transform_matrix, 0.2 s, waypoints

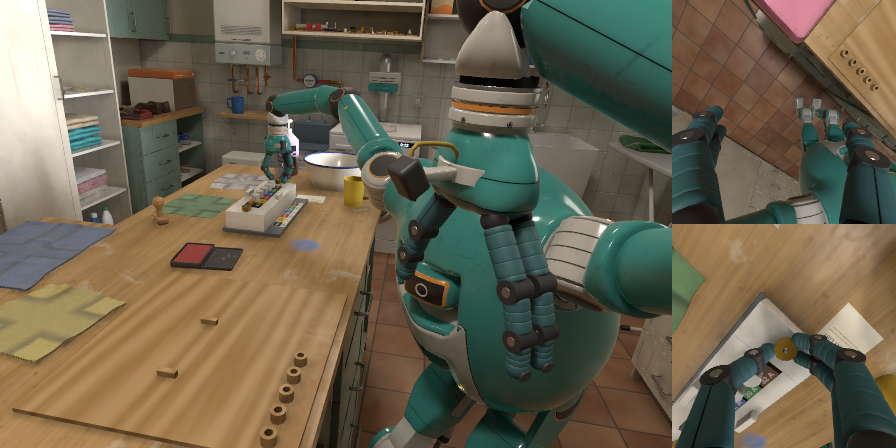R 126 -813 81, 0 1 -100, -99 -15 0, 18, tips 0 -18 145, 12 16 146, -12 18 146. L 369 295 292, 0 0 -100, 0 -100 0, 126, tips 0 75 145, 12 -74 147, -12 -74 147. Base. Camera 616 531 485, -44 -82 -36, -89 45 5
right matrix: 0.150 -0.989 -0.002 0.126 -0.989 -0.150 0.010 -0.813 -0.010 0.000 -1.000 0.081; gripper: 0.018; thumb: 0.000 -0.018 0.145; index: 0.012 0.016 0.146; middle: -0.012 0.018 0.146
left matrix: 1.000 0.002 0.003 0.369 0.002 -1.000 -0.002 0.295 0.003 0.002 -1.000 0.292; gripper: 0.126; thumb: 0.000 0.075 0.145; index: 0.012 -0.074 0.147; middle: -0.012 -0.074 0.147
base: 0.000 0.000 0.000

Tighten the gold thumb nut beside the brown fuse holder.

right matrix: 0.148 -0.989 -0.003 0.126 -0.989 -0.148 0.012 -0.811 -0.012 0.001 -1.000 0.104; gripper: 0.027; thumb: 0.000 -0.024 0.145; index: 0.012 0.022 0.146; middle: -0.012 0.024 0.146
left matrix: 1.000 0.003 0.003 0.369 0.003 -1.000 -0.002 0.295 0.003 0.002 -1.000 0.292
